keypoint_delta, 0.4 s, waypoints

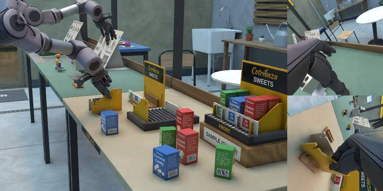R -146 381 1476, 53 82 21, -38 0 93, 2, tips 15 37 125, 21 55 126, 5 55 126, -11 40 66, -27 38 60. L -182 208 2041, 19 97 13, -21 17 -96, 96, tips 15 12 123, 26 -105 124, 5 -106 125, -16 -106 122, -40 -102 103. Base. Camera 460, 0 25 97, 100 -1 0

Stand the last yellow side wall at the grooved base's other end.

R500492500498500504501500495t504530486i499486493m500487492r500500496l500500497 L500500500500500500500500500 B500500500
